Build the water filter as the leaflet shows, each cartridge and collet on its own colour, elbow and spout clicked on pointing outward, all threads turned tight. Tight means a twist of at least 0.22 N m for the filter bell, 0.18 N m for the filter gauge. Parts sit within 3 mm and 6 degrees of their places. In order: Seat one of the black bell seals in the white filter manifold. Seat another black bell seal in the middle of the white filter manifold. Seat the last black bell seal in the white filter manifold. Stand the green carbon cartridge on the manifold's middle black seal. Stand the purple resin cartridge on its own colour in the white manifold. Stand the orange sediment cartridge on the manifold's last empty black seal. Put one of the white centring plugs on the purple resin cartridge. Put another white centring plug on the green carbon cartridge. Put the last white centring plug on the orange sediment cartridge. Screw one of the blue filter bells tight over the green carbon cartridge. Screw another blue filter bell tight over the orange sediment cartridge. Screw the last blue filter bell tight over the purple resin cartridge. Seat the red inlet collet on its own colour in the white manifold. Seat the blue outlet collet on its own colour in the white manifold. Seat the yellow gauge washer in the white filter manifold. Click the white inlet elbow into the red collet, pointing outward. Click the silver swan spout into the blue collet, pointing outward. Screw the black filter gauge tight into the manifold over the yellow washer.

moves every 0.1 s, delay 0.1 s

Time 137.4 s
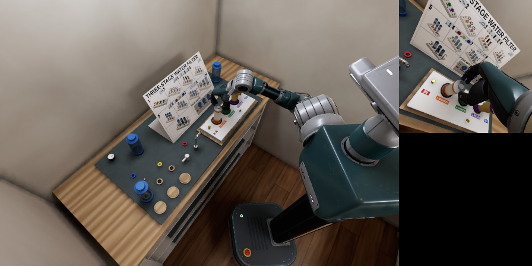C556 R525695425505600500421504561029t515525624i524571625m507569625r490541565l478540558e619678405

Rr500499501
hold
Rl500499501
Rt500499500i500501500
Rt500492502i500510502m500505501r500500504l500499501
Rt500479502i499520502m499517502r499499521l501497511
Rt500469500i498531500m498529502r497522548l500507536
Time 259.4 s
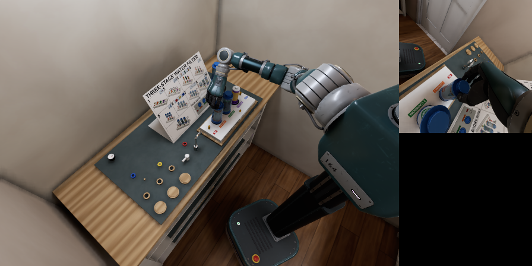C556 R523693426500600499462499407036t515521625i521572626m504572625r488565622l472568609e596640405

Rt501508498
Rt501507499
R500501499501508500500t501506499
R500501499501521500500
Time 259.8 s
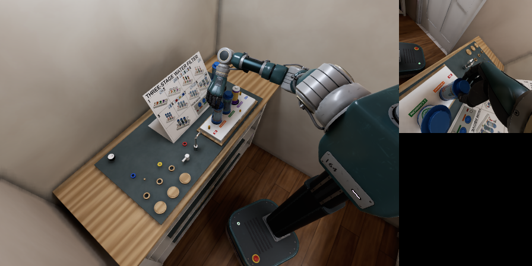C556 R524693426500600499462499408035t514522624i521573626m504570625r488566622l472568609e596640405

R501501499500532500500
R501501499500536499500
R500501499500537499500
R500501499500537500500
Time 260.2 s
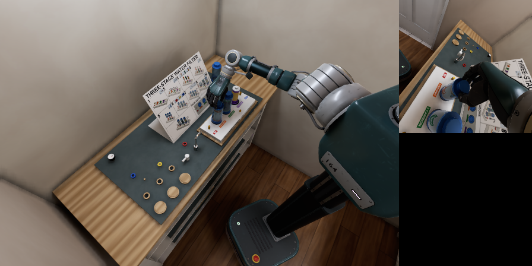C556 R524693426500600500428500430034t514522624i521573626m504570625r488566622l472568609e603644399

R500501500500537500500
R500501500500537500500
R500501500500538500500e512517470
R501501499500538500500
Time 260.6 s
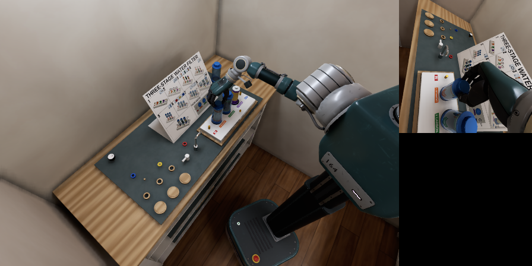C556 R524693426500600499404500473034t514523624i521573626m504570625r488566622l472568609e611650389

R500501499501537499500
R500501499501537499500e499520469
R500501499500537500500
R501501499500538500500
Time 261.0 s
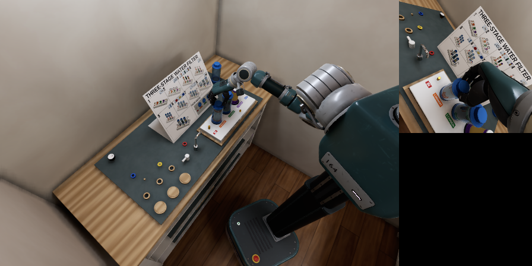C556 R524693426500600500403500522033t515523624i521573626m504570625r488566622l472568609e614656377

R501501499500538499500
R500501499500537499500
R500502499500537499500e468523467
R501502499500537499500
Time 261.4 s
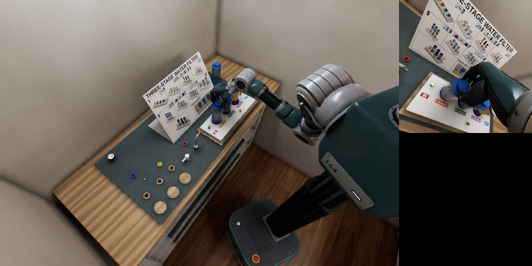C556 R523693426500600500425500566033t515523624i521573626m504570625r488566622l472568609e608665364

R501502499500538499500
R501502499500537499500
R501502498499537499500
R501502498499537499500
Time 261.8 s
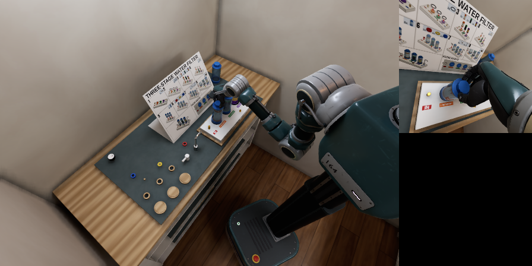C556 R524693426500600500472500596033t515523624i521572626m504570625r488566622l472568609e589674350

R501502498499538499500
R501502498500537499500
R500502498500537500500
R500502498499537500500
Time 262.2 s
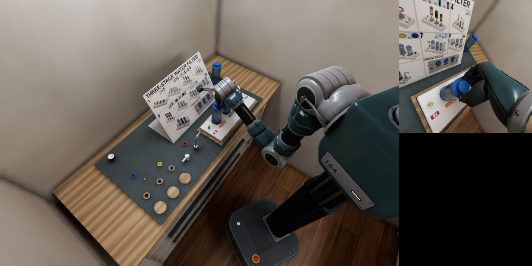C556 R524693426500600501515499599033t514523624i521572626m504570625r488566622l472568609e576675345

R501502498499538500500e457495500
R501502499499537499500
R501502498499530499500
R500502498499516500500
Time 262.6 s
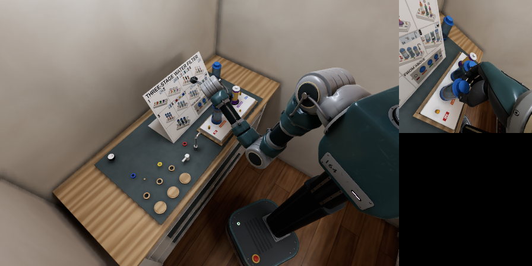C556 R524693426501600501564499577033t514523624i521573626m504570625r488566622l472568609e557673344

hold
hold
R501500498
R501498499499497501500t501502500i500496499m500502500r500503500l500503500
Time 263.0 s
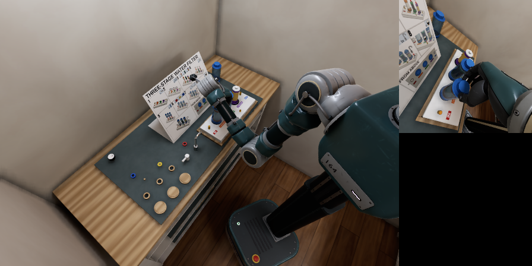C556 R524693426501600501567499574033t514523624i521573626m504570625r488566622l472568609e555673344

R501498499499480501500t501497500i500501499m500505500r500508500l500508500
R501498499500460501500t501493500i500504499m500507500r500511500l500511500e544508500
R502499499501448501500i500506500r500509499
R503499500501445501500
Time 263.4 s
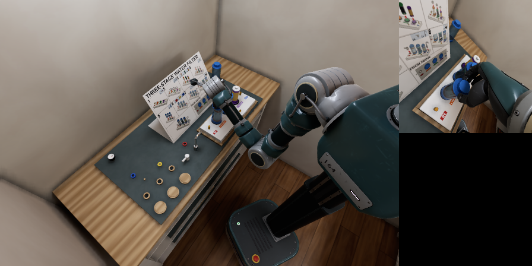C556 R523693426501600500537500593041t515519624i521575625m504576625r488574622l472577610e563674344

R502499500500445501500r500502500e565497518
R502498501500445501500
R501498500500445501500
R501498500501444502500
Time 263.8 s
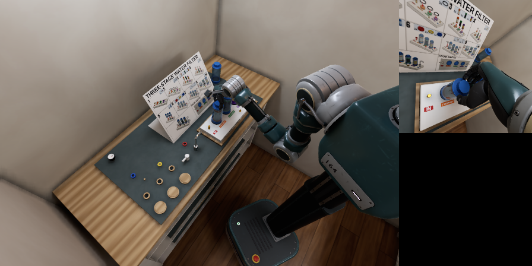C556 R524693426501600500463501593046t515516624i521577626m504577625r488578622l472579609e588674350

R501499500500444502500
R501498500500445502500
R500498500500445501500e530465553
R499498500500445501500
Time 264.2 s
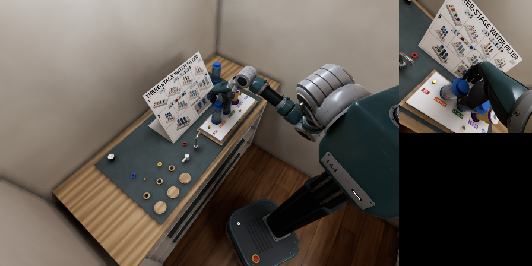C556 R524693426501600500405501533046t515516624i521577626m504578625r488578622l472579609e612660372

R499499500500445501500e502469550
R499499500500445501500
R499499499500445501500
R499498499500448501500
